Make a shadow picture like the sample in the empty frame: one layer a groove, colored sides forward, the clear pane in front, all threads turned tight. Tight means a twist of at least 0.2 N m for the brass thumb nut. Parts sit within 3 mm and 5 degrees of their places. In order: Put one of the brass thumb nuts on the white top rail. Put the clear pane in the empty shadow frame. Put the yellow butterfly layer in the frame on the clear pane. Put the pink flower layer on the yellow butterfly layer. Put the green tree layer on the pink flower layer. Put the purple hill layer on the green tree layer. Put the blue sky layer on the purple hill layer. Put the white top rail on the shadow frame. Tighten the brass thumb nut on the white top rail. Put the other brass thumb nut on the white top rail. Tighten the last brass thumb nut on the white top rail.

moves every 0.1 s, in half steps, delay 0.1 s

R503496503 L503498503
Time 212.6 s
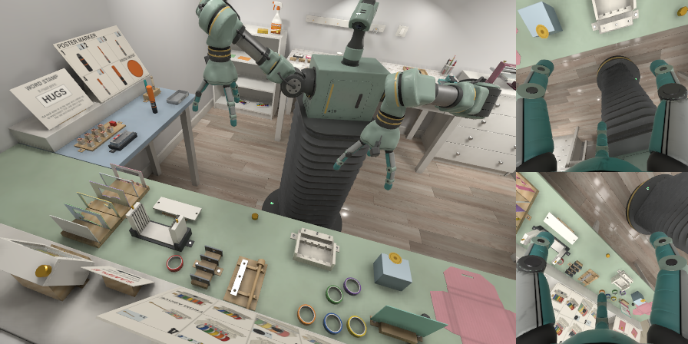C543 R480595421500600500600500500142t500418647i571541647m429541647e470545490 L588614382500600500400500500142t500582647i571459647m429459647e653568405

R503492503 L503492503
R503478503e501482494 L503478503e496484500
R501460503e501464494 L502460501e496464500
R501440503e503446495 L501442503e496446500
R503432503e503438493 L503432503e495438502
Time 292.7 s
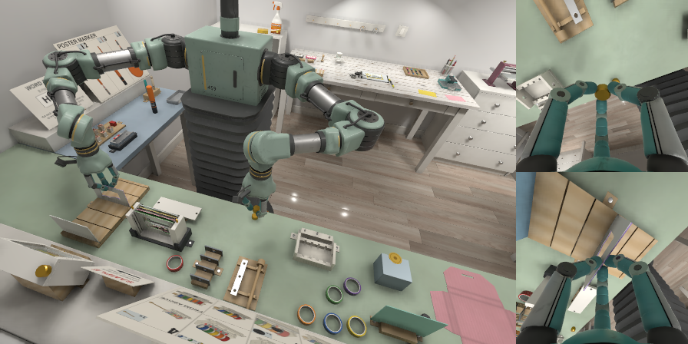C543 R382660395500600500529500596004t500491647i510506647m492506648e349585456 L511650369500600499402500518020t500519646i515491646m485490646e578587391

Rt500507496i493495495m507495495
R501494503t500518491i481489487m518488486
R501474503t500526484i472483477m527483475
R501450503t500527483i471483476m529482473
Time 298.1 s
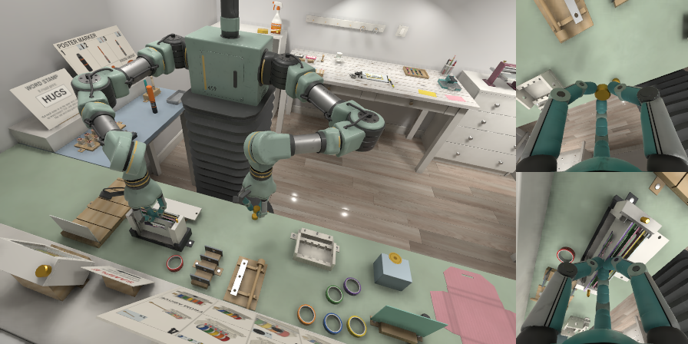C543 R432655362501600501529499596000t500493646i506505645m495505646e390585418 L511650369500600499402500518020t500519646i514491646m485490646e578587391

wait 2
Rt500513493i485490490m515490489 Lt501491497i491507496
Rt500499500i499500500m501500500
Rt500499500i501501500m499501500
R498496504t500498500i502501500m498501500
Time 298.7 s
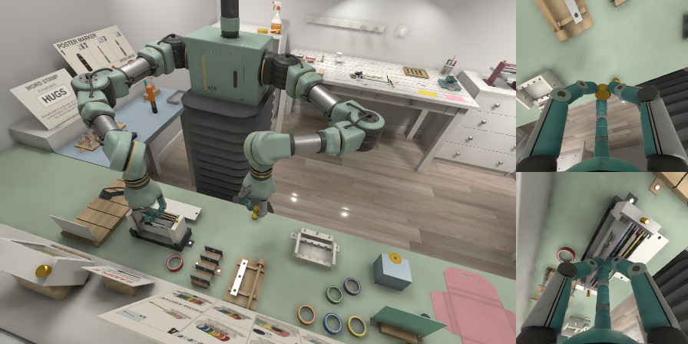C543 R432655362501600501529499596001t500491647i507506646m495506646e390585418 L511650369500600499402500518020t500519647i515492647m485490646e578587391

Rt500498499i503501499m497502499
Rt500492499i507503500m492503500
Rt500487499i509504501m490504500
Rt500490500m491503501
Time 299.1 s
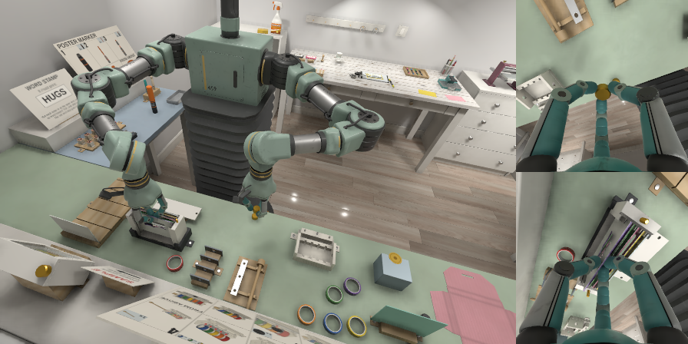C543 R432655362501600501529499596011t500486646i511508645m490508646e390585418 L511650369500600500402500518020t500519647i515492647m485490646e578587391

Rt500495501i505502501m494502501
hold
R498488504
R498468504i501500500
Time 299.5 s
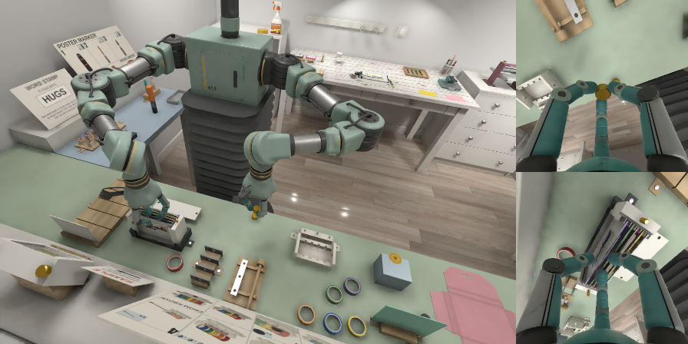C543 R432655362501600501529499596025t500479647i517511646m483510647e390585418 L511650369500600499402500518020t500519647i515492647m485490646e578587391

R479454502m499500500
R447452500
R412462499
R384476499
